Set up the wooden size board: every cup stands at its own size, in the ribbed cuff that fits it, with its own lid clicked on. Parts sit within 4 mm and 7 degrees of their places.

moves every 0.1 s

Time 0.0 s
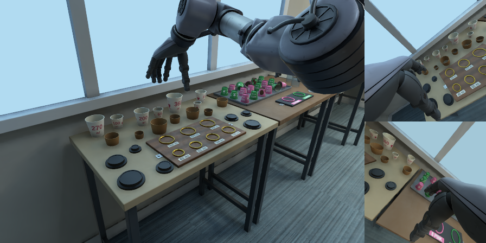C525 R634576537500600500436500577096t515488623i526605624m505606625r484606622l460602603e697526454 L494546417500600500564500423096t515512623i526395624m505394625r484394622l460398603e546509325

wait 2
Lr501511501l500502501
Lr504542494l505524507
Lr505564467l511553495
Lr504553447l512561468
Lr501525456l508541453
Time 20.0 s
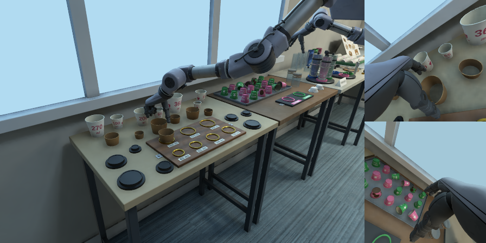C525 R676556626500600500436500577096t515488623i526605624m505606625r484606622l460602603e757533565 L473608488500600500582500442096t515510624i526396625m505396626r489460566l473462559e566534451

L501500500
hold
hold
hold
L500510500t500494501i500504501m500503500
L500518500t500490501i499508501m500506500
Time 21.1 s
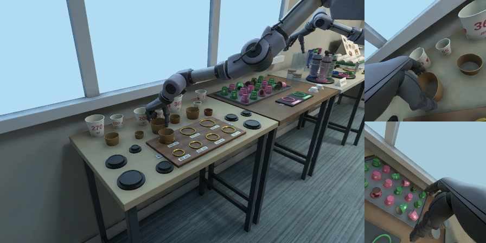C525 R676556626500600500436500577096t515488623i526605624m505606625r484606622l460602603e757533565 L473614488500600500582500442070t515495625i524411625m505410626r489460566l473462559e565534455

Lt500497500m500499500r500500499l500500499
Li500497500
Lm500501500r500500498l500500498
hold
Lt500499500m500502500
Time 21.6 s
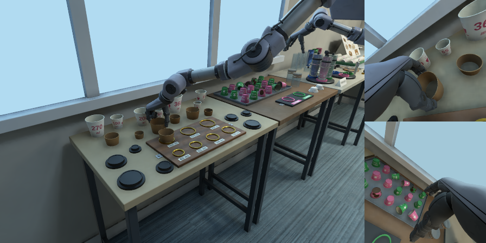C525 R676556626500600500436500577096t515488623i526605624m505606625r484606622l460602603e757533565 L473614488500600500582500442071t515494624i525408625m505408625r489460564l473462558e565534455

Li500501500
hold
L500499500t500498500
L502494500
L505488501m500502500
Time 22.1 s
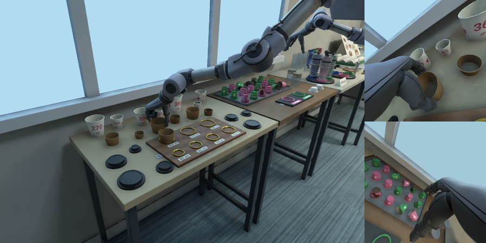C525 R676556626500600500436500577096t515488623i526605624m505606625r484606622l460602603e757533565 L474613488500600500582500442071t515494624i525408625m505408625r489460564l473462557e565535454

L514485503
L525484506
L538487509
L546489511
L549492512
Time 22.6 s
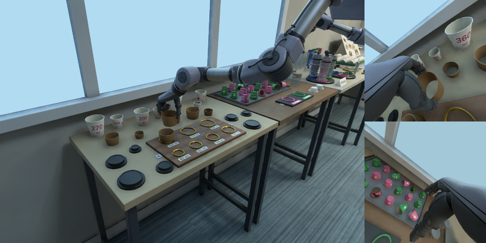C525 R676556626500600500436500577096t515488623i526605624m505606625r484606622l460602603e757533565 L489605491500600500582500442070t515494624i525408625m505409625r489460564l473462557e577539437

L549493512
L550495512
L549498512
L550500513
L549503513500500500500
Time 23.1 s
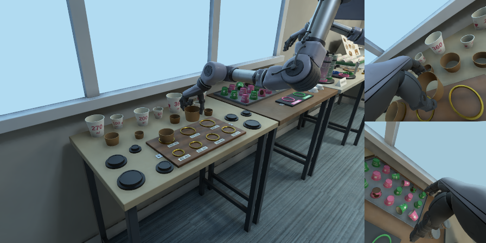C525 R676556626500600500436500577096t515488623i526605624m505606625r484606622l460602603e757533565 L515602498500600500582500442070t515494624i525408625m505409625r489460564l473462557e594544428

L542506510
L535509509
L522510506500500499500
L512510503
L504506501
